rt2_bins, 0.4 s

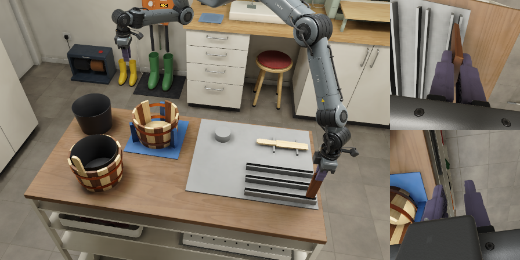R 320 -260 280, 0 0 -100, -72 -70 0, 25. L 136 796 184, 1 0 -100, 76 65 1, 10. Base. Camera 996 1061 1155, -47 -55 -69, -76 65 1

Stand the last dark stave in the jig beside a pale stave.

0 128 128 128 128 128 128 186 141 76 170 128 130 135 235 128 128 128
